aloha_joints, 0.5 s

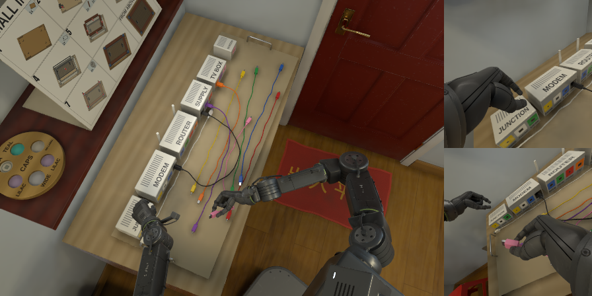R joints 45 54 -65 120 46 -33 114, 486 -52 165, 0 93 -36, 91 -16 -39, 2, tips 13 29 104, 13 51 105, 5 38 53, -9 36 47, -18 35 44. L joints 95 31 -116 85 36 -31 104, 676 80 173, 24 -38 -89, -97 -7 -24, 4, tips 12 -27 105, 13 -51 106, 5 -36 62, -8 -34 56, -18 -33 50. Torso joints 765. Base. Camera 294 198 1397, 25 -33 -91, -76 -65 3
[1.652, 0.542, -2.021, 1.485, 0.630, -0.547, 1.823, 0.05, 0.012, -0.027, 0.105, 0.013, -0.051, 0.106, 0.005, -0.036, 0.062, -0.008, -0.034, 0.056, -0.018, -0.033, 0.050, 0.777, 0.943, -1.137, 2.088, 0.805, -0.583, 1.997, 0.03, 0.013, 0.029, 0.104, 0.013, 0.051, 0.105, 0.005, 0.038, 0.053, -0.009, 0.036, 0.047, -0.018, 0.035, 0.044, 0.765, 0.000, 0.000, 0.000]

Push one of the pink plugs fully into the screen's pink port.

[1.651, 0.541, -2.021, 1.484, 0.629, -0.548, 1.823, 0.05, 0.012, -0.027, 0.105, 0.013, -0.052, 0.106, 0.005, -0.036, 0.062, -0.008, -0.034, 0.056, -0.017, -0.033, 0.050, 0.867, 1.250, -1.037, 2.205, 1.234, -0.565, 1.993, 0.00, 0.015, 0.044, 0.099, 0.016, 0.036, 0.099, 0.005, 0.038, 0.053, -0.009, 0.036, 0.047, -0.018, 0.035, 0.044, 0.765, 0.000, 0.000, 0.000]
